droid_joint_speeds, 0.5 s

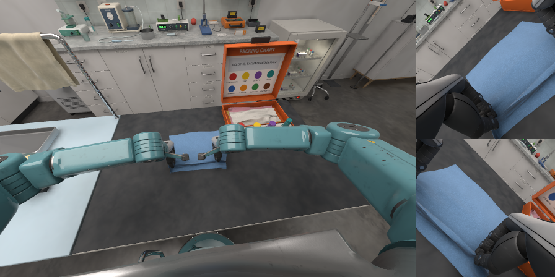R joints 69 32 -85 117 36 -88 83, 438 -90 23, -17 -1 -99, 99 1 -17, 0, tips 15 38 124, 21 49 125, 6 48 125. L joints 72 33 -88 117 37 -87 85, 440 95 24, -17 1 -99, -99 0 17, 0, tips 16 -33 125, 21 -46 124, 6 -43 124. Torso joints 273. Base. Head -8 52. Camera 156 -10 521, 61 -9 -79, -14 -99 0

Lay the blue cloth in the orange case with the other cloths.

[-0.08, 0.03, -0.11, 0.13, -0.43, -0.01, 0.15, 1.00, 0.000, 0.000, 0.000, 0.000, 0.000, 0.000, 0.000, 0.000, 0.000, -0.04, 0.03, -0.15, 0.14, -0.41, 0.00, 0.19, 1.00, 0.000, 0.000, 0.000, 0.000, 0.000, 0.000, 0.000, 0.000, 0.000, 0.000, 0.000, 0.000, 0.000, 0.00, 0.00]
